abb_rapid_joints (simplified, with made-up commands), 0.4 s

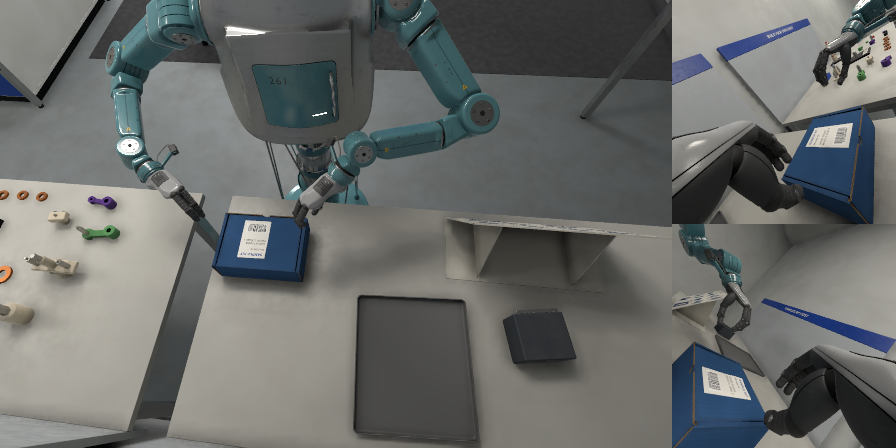R joints -28 52 10 116 -58 30 104, 377 -281 992, 43 45 -79, 59 53 62, 33, tips 15 22 124, 21 70 125, 4 70 125. L joints 52 40 -77 123 26 -47 45, 399 12 993, 13 -27 -95, -67 68 -29, 32, tips 15 -24 124, 21 -71 125, 4 -70 125. Torso joints 403. Base. Camera 821 112 1791, -44 -3 -90, 2 100 -5
T_ROB_R: MoveAbsJ [-27.8,52.3,10.0,116.1,-57.8,29.9,103.8], v10, fine, tool0;
T_ROB_R: g_MoveTo 33.1;
T_ROB_R: Set_thumb [14.8,22.0,124.1];
T_ROB_R: Set_index [21.2,69.8,125.4];
T_ROB_R: Set_middle [4.1,70.3,125.4];
T_ROB_L: MoveAbsJ [52.4,40.5,-77.2,123.3,26.1,-47.2,44.8], v10, fine, tool0;
T_ROB_L: g_MoveTo 31.7;
T_ROB_L: Set_thumb [15.2,-23.8,124.2];
T_ROB_L: Set_index [21.3,-70.8,125.2];
T_ROB_L: Set_middle [4.0,-70.2,125.0];
Set_torso [403.5];
Set_base [0.0,0.0,0.0];

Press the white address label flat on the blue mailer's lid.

T_ROB_R: MoveAbsJ [-2.7,48.2,-12.1,105.2,-64.9,32.2,106.4], v300, fine, tool0;
T_ROB_R: g_MoveTo 20.1;
T_ROB_R: Set_thumb [14.8,27.6,124.1];
T_ROB_R: Set_index [21.2,61.6,125.4];
T_ROB_R: Set_middle [4.1,62.0,125.5];
T_ROB_L: MoveAbsJ [42.8,29.1,-78.3,115.9,5.8,-40.3,47.9], v300, fine, tool0;
T_ROB_L: g_MoveTo 19.6;
T_ROB_L: Set_thumb [15.2,-30.0,124.3];
T_ROB_L: Set_index [21.3,-64.2,125.2];
T_ROB_L: Set_middle [4.0,-62.7,125.1];
